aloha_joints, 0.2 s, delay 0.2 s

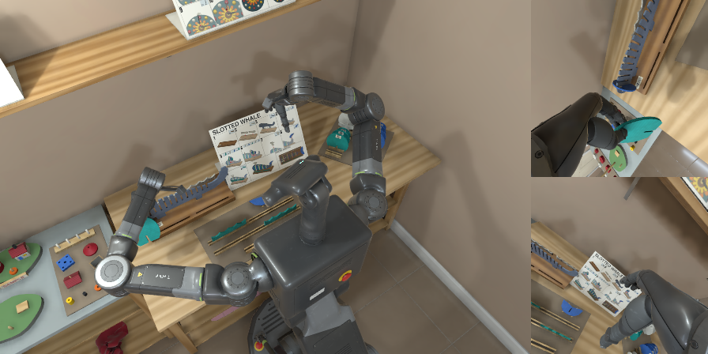R joints 113 38 -59 106 84 -114 64, 408 -157 516, 0 0 -100, 100 0 0, 96, tips 15 -12 123, 21 106 124, 4 106 125, -13 107 122, -28 104 102. L joints 97 57 -88 102 66 -95 14, 477 372 269, -26 56 -79, -89 18 42, 1, tips 15 -38 124, 23 -53 126, 6 -54 125, -10 -43 56, -22 -42 51. Torso joints 321. Base. Camera -360 325 1360, 54 -30 -79, -53 -85 -4
[1.691, 1.003, -1.533, 1.773, 1.145, -1.666, 0.249, 0.01, 0.015, -0.038, 0.124, 0.023, -0.053, 0.126, 0.006, -0.054, 0.125, -0.010, -0.043, 0.056, -0.022, -0.042, 0.051, 1.980, 0.666, -1.032, 1.853, 1.467, -1.985, 1.112, 1.00, 0.015, -0.012, 0.123, 0.021, 0.106, 0.124, 0.004, 0.106, 0.125, -0.013, 0.107, 0.122, -0.028, 0.104, 0.102, 0.321, 0.000, 0.000, 0.000]

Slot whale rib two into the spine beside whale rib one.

[1.669, 1.118, -1.441, 1.803, 1.201, -1.291, -0.271, 0.00, 0.017, -0.053, 0.119, 0.021, -0.042, 0.122, 0.005, -0.047, 0.122, -0.010, -0.043, 0.056, -0.021, -0.041, 0.051, 1.979, 0.666, -1.033, 1.852, 1.467, -1.984, 1.111, 1.00, 0.015, -0.012, 0.123, 0.021, 0.106, 0.124, 0.004, 0.106, 0.125, -0.013, 0.107, 0.122, -0.028, 0.104, 0.102, 0.321, 0.000, 0.000, 0.000]
